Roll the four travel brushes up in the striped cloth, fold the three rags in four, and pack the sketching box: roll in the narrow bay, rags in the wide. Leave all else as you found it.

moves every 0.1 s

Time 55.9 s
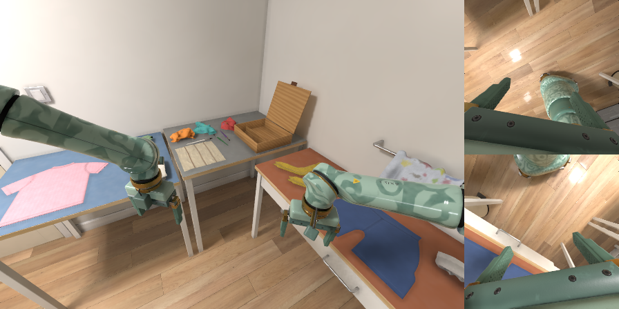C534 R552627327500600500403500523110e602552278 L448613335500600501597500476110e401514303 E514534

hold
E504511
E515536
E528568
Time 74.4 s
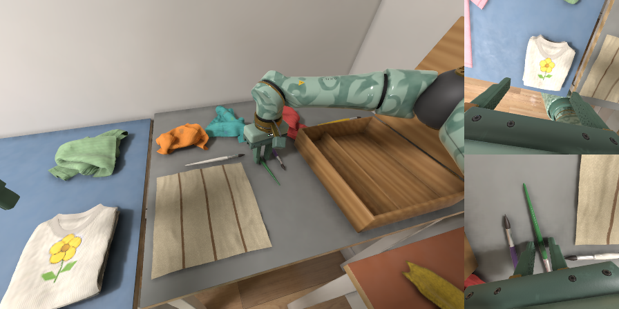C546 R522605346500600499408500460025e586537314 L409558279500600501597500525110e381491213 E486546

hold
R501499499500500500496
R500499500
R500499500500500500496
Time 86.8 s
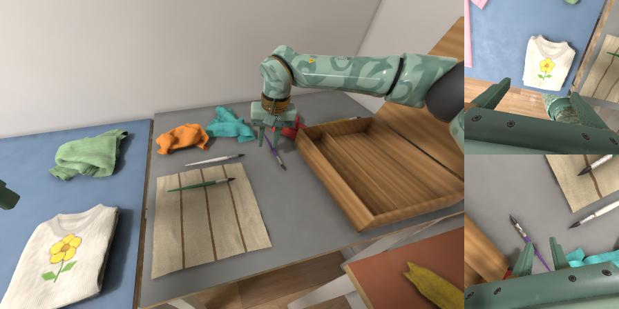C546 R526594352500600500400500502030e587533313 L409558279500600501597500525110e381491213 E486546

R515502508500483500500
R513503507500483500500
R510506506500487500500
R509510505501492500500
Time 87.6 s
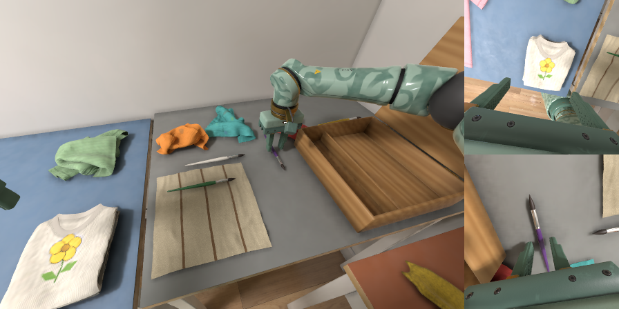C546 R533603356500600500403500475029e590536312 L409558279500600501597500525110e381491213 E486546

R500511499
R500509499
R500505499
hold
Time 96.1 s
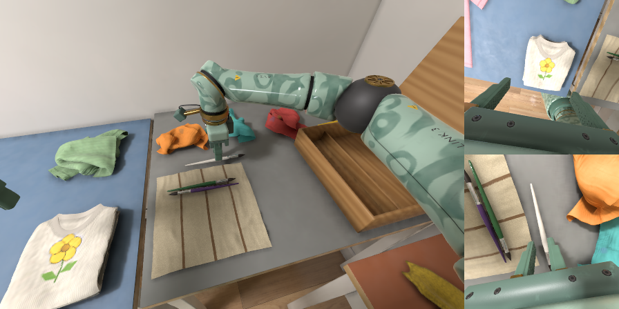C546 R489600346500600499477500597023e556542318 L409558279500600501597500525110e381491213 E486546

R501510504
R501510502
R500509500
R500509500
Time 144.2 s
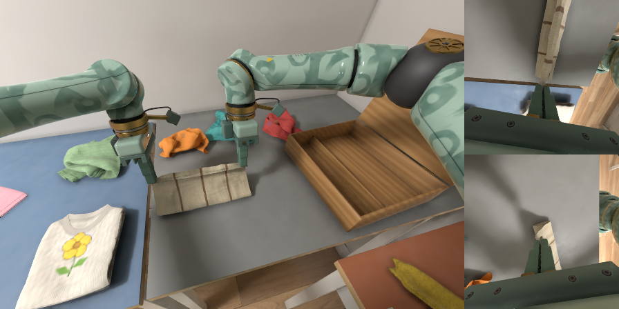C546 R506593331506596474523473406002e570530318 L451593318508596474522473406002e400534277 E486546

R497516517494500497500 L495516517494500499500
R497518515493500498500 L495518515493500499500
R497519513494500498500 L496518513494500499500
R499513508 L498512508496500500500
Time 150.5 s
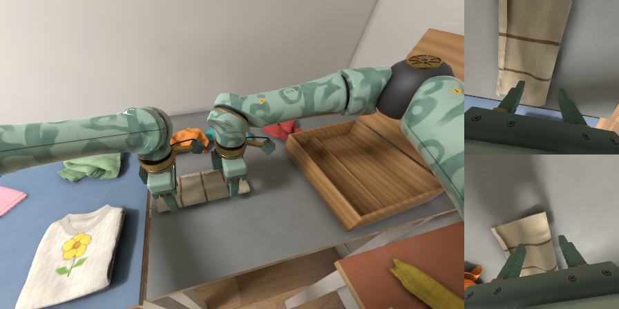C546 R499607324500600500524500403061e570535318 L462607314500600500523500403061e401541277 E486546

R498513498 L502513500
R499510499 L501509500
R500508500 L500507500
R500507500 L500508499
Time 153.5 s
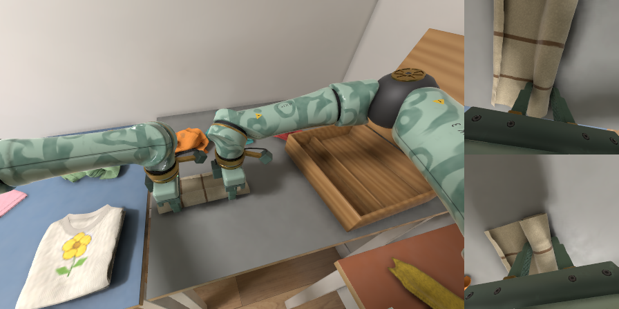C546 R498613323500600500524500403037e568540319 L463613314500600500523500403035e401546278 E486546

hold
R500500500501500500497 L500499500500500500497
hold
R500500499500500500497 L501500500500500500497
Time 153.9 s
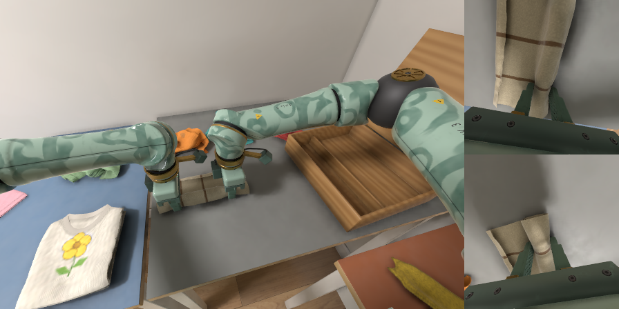C546 R498613324500600501524501403031e568540319 L463613314500600500523500403029e401546278 E486546

hold
R500500500500500500497 L500500499500500500497
hold
R500499499500500500497 L500499499501500500497
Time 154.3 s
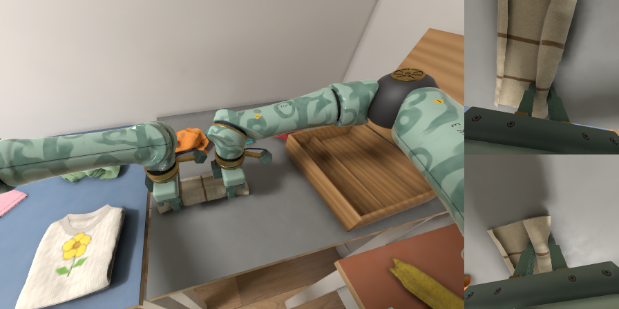C546 R498613324500600500524500403025e568540319 L463613314500600500523500403023e401546278 E486546

hold
R500499499500500500497 L500500500500500500497
hold
R501500500500500500497 L501500499500500500497
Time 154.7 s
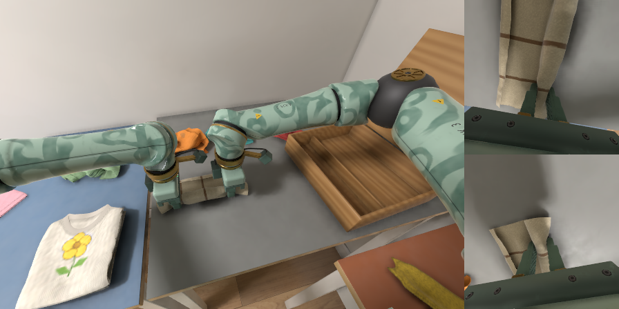C546 R498613323500600500524500403020e568540319 L463613315500600500523500403018e401546278 E486546

hold
R500500500500500500497 L500500499500500500497
L500500499500500500497
R500500500500500500497 L500500499500500500497
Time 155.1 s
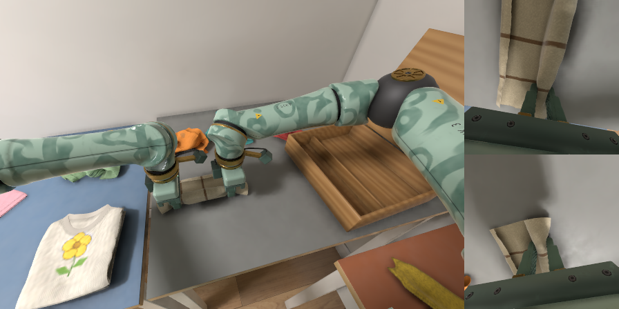C546 R498613323500600500524500403019e568540319 L463613315500600501523501403017e401546278 E486546

L500500499500500500497
R500500500500501500497
R500500499500501500497
R500500499500500500497
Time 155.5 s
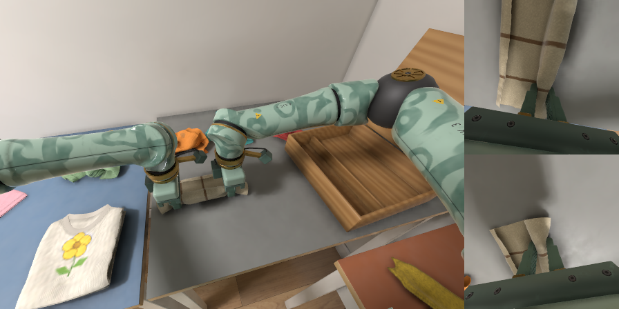C546 R498613323500600500524500403019e568540319 L463613314500600501524501403017e401546278 E486546

R500500500501500500497
R500500500501500500497
R500500500500501500497 L500500500499500500497
R500500500500501500497
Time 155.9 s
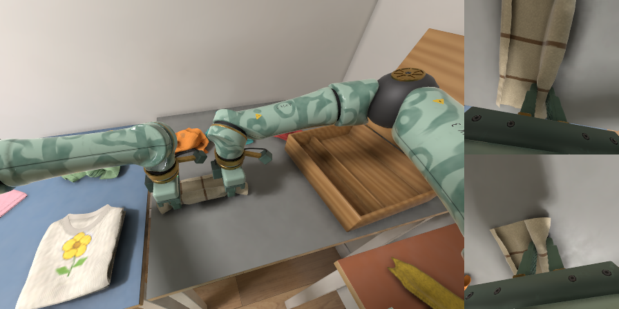C546 R498613323500600500524500403018e568540319 L463613315500600501524500403017e401546278 E486546

R500500500500500500497
R500500500500500500497
R500500500500500500497
R500499499500500500497 L500498499
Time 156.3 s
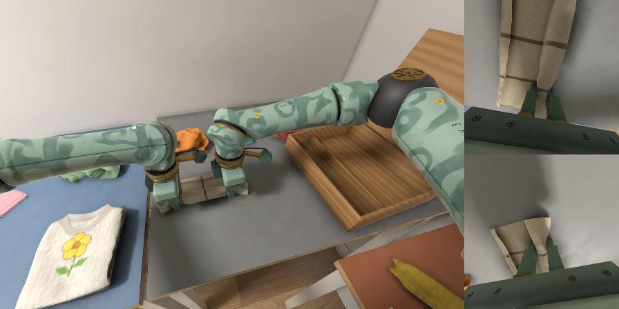C546 R498613324500600500524500403018e568540319 L463613315500600500524500403017e401546278 E486546

R500491499500500500497 L501491498
R501483498500501500497 L501483497500501500497
R502476494499501500497 L502476494499501500497
R503473489498500500497 L502473490497500500497
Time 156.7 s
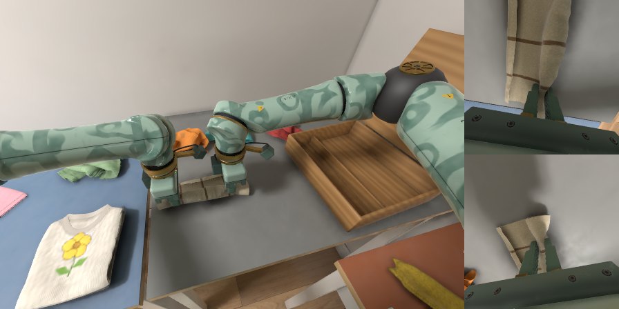C546 R499607322500600499523499403013e569536318 L463607313500600500523500403013e401542278 E486546

R503474486497500499497 L503473486497500499497
R504477482496500499497 L504476483497500499497
R504482481496500499497 L505482482496500499500
R503490488 L504491488497500500497
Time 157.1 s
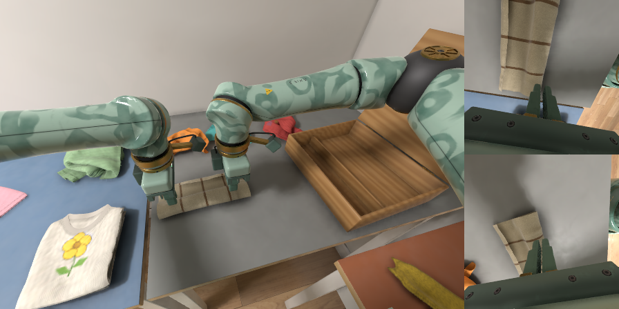C546 R500598316501600495524495403004e572531318 L465598307502600495523495403007e400535277 E486546

R501498496499500500497
R500500500 L500500499
hold
hold
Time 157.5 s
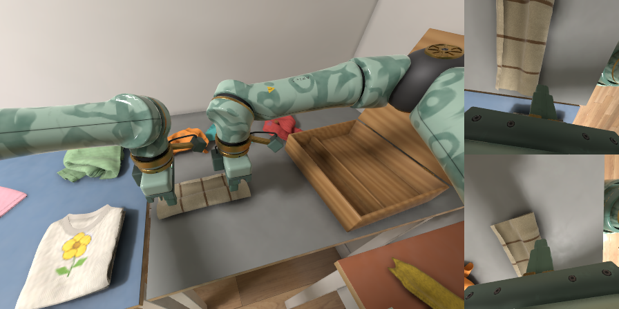C546 R500597315501600494524494403000e572531318 L465597306501600494523494403000e400534277 E486546

R508503507501500500520 L490503503501500500520
R515508515502500500540 L480508506502500501540
R516510518503500500500 L476510507503500501500
R514510516503500500520 L480510507503500501520
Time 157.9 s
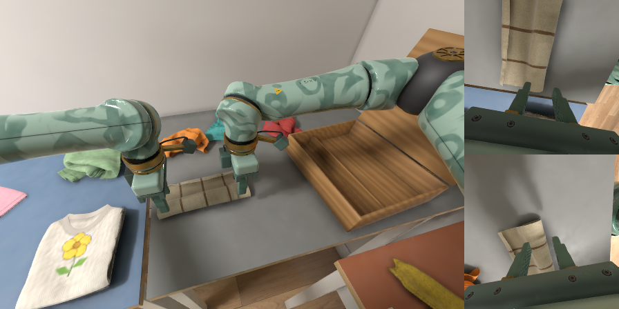C546 R505600320501600496524496403040e576532317 L458600308501600496523496403040e396536274 E486546

R510510512503500501500 L485510506503500501500
R506511510503500501500 L490511506503499501500
R503512507 L495512505
R500512505 L497512505
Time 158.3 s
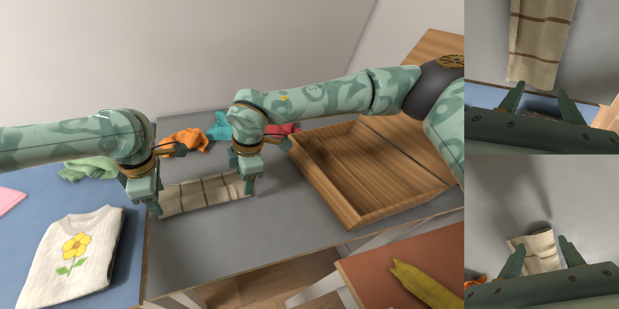C546 R508605324500600500524500403060e579535317 L454605311500600500524500403060e393540272 E486546

R499513504 L498513504
R499512503501500500503 L499512502
R500512501 L500512500
R500510500 L500511500
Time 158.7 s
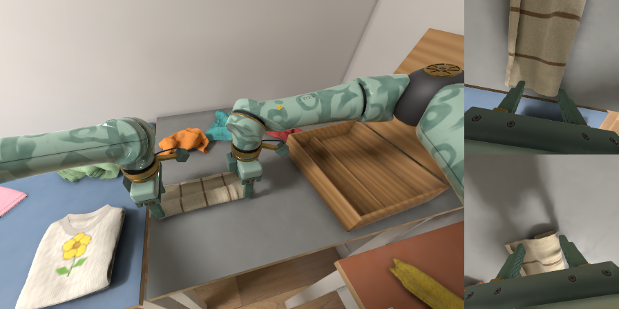C546 R508610326500600500524500403063e578538317 L453610312500600500524500403060e394543273 E486546

R500510499 L500510500
R500509499 L501509499
R500506499 L501505499
hold
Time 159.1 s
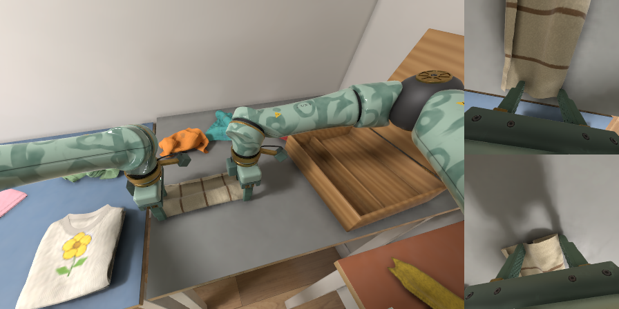C546 R507614326500600500524500403063e577540317 L453614312500600500524500403060e394546273 E486546

R500499500500500500497 L500500500
hold
hold
hold
hold
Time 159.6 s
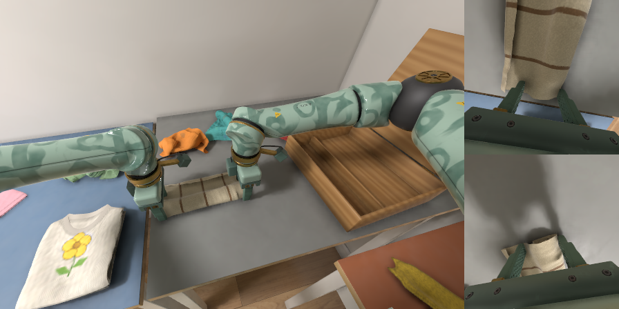C546 R507614326500600500524500403060e577540317 L453614312500600500524500403060e394546273 E486546

R500494498 L500493498
R501489496 L501488495500500500497
R502490492500500500497 L502490492
R503497489 L503498490
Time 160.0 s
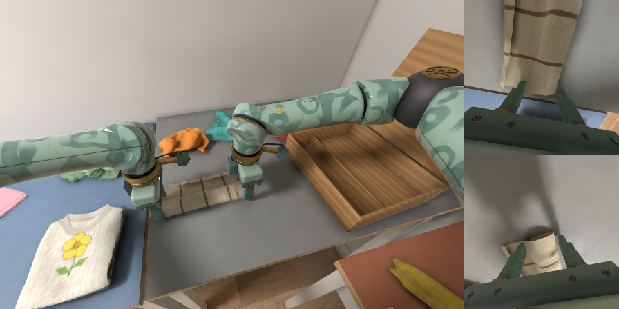C546 R508611324500600500524500403057e578538317 L454611310500600500524500403057e393544272 E486546

R502503493 L502503492
R501505497 L501505497
R500506499 L500506499
R500506499 L500506500
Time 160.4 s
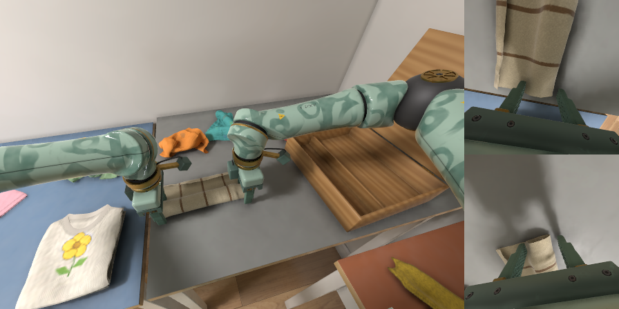C546 R508613322500600500524500403057e578539317 L454613308500600500524500403057e393545272 E486546

hold
hold
hold
hold
R500500500500500500493 L500500499500500500493
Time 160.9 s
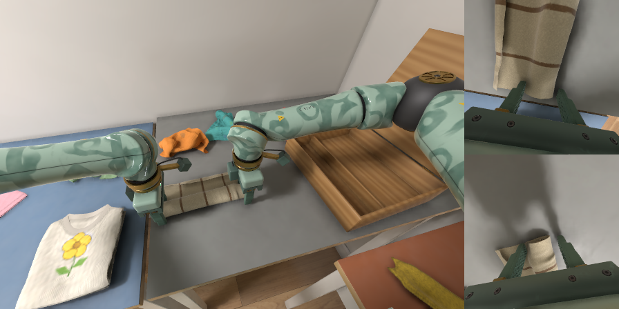C546 R508613322500600500524500403057e578540317 L454613308500600500524500403057e393545272 E486546

hold
R500499500 L500500500
R500499500 L500499500
hold
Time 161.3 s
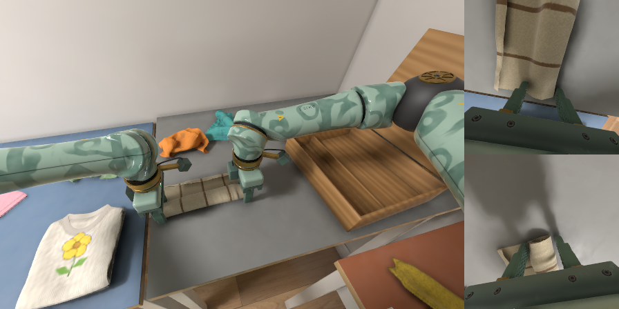C546 R508613323500600500524500403050e578540317 L454614308500600500524500403050e393546272 E486546

R500500499500500500492 L500499500500500500492
hold
R500499500
hold
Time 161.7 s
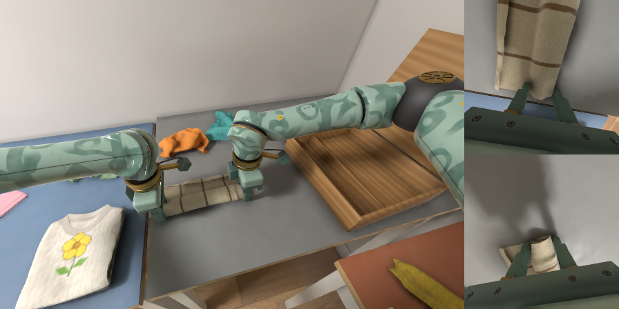C546 R508613323500600500524500403042e578540317 L454613309500600500524500403042e393545272 E486546

hold
hold
hold
hold
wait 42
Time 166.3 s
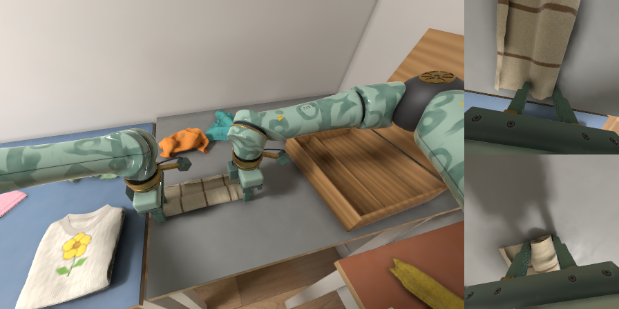C546 R508613323500600500524500403042e578540317 L454613309500600500524500403042e393545272 E486546

R500500499500500500492 L500500500500500500492
R500500500
hold
hold
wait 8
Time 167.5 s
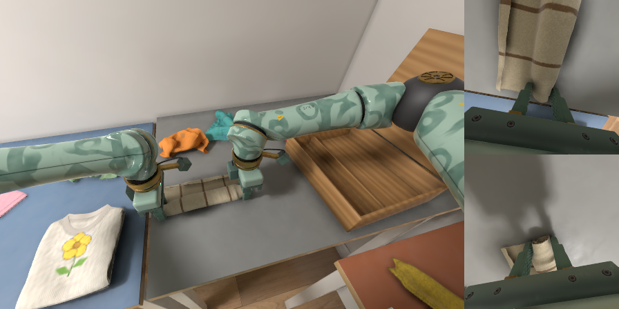C546 R508614323500600500524500403034e578540317 L454614309500600500524500403034e393546272 E486546

hold
hold
hold
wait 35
R500499499500500500492 L500499500501500500491
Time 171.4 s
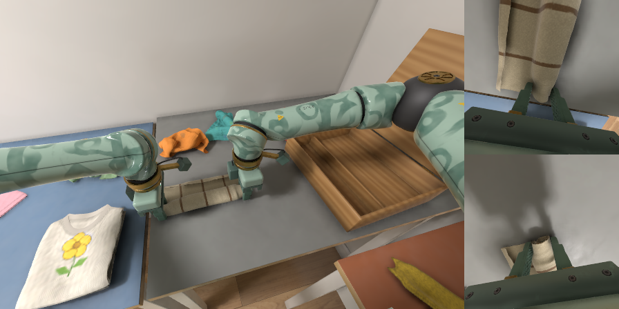C546 R508614323500600500524500403034e578540317 L454614309500600500524500403034e393546272 E486546

R500499500
hold
hold
hold
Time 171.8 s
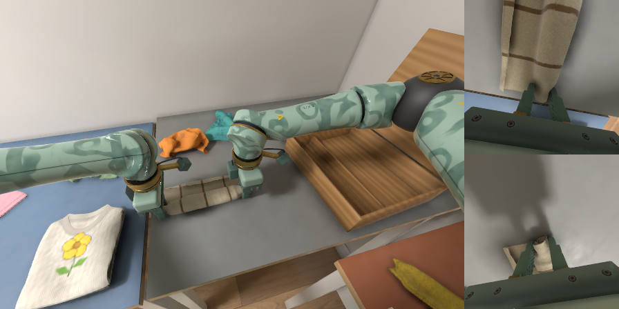C546 R508613323500600500524500403026e578540317 L454614309500600500524500403025e393546272 E486546

hold
hold
hold
hold
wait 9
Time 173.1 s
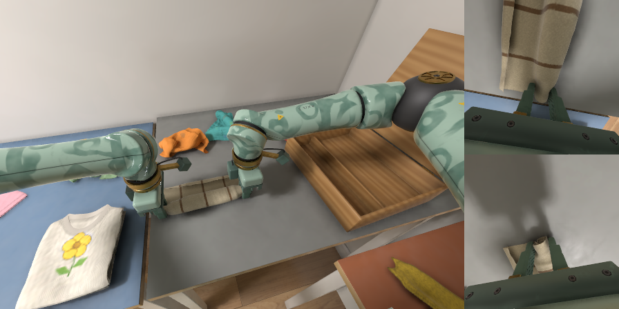C546 R508613323500600500524500403026e578540317 L454614309500600500524500403025e393546272 E486546

hold
hold
hold
hold
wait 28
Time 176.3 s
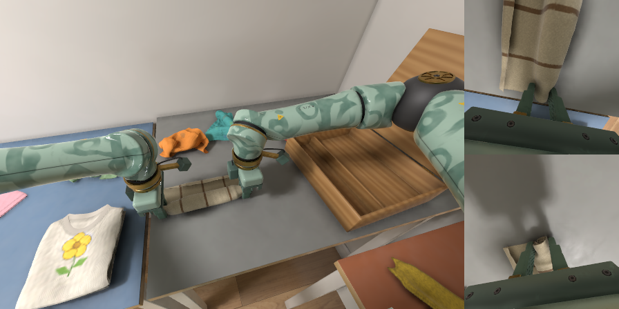C546 R508613323500600500524500403026e578540317 L454614309500600500524500403025e393546272 E486546

R500500499500500500492 L500499499500500500493
R500500500 L500499500
hold
L500500500
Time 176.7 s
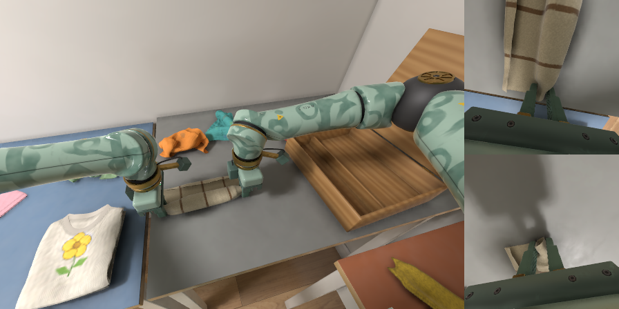C546 R508614323500600500524500403018e578540317 L454613309500600500524500403018e393545272 E486546

hold
hold
hold
hold
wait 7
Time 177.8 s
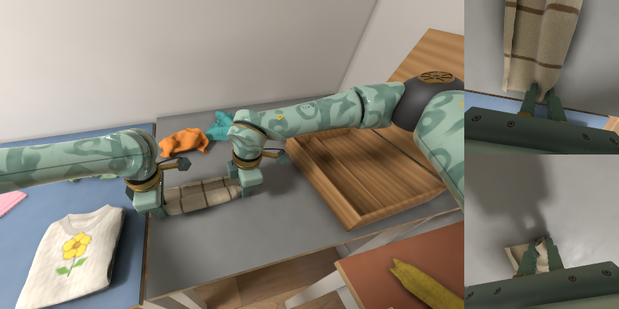C546 R508614323500600500524500403018e578540317 L454614309500600500524500403018e393546272 E486546

hold
hold
hold
hold
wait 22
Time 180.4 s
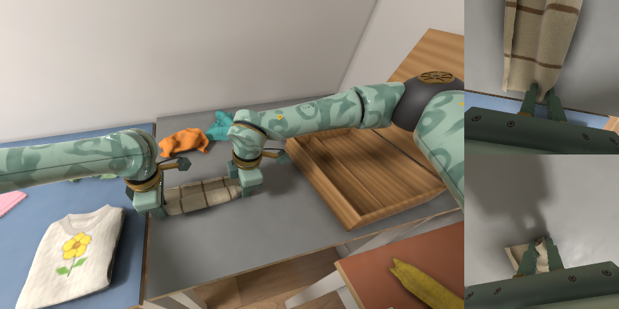C546 R508614323500600500524500403018e578540317 L454614309500600500524500403018e393546272 E486546

hold
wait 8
R500499499500500500492 L500499500500500500492
R500499500
hold
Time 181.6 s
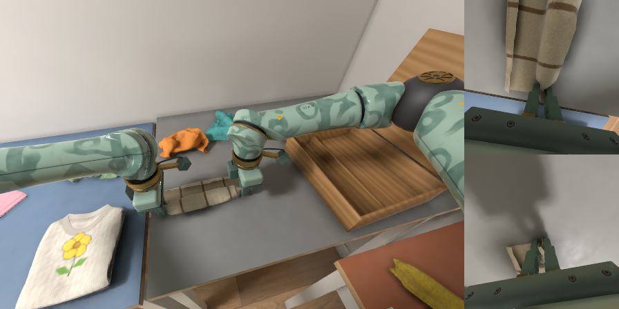C546 R508613323500600500524500403010e578540317 L454613309500600500524500403011e393546272 E486546

L500500500500500500497
hold
R500500499501500500497 L500500499500500500504
hold
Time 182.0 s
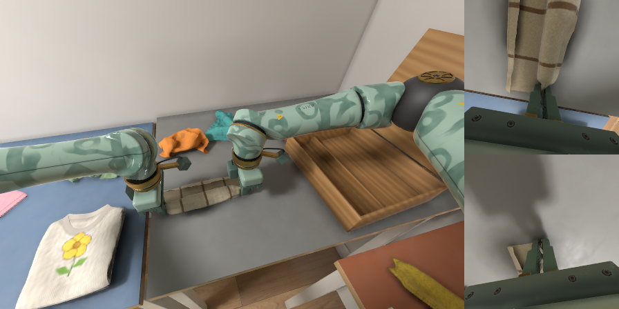C546 R508613323500600500524500403006e578540317 L454613309500600500524500403010e393546272 E486546

R501500500500500500504
hold
hold
hold
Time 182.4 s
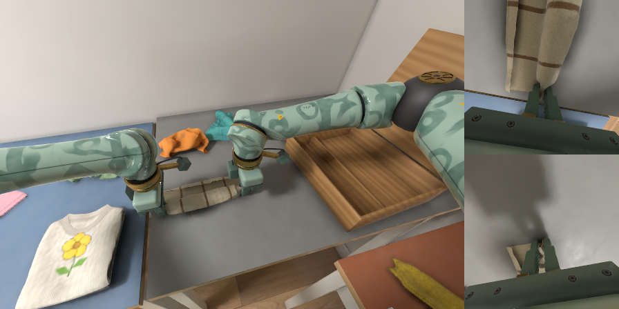C546 R508614323500600500524500403010e578540317 L454613309500600500524500403010e393546272 E486546

hold
hold
hold
hold
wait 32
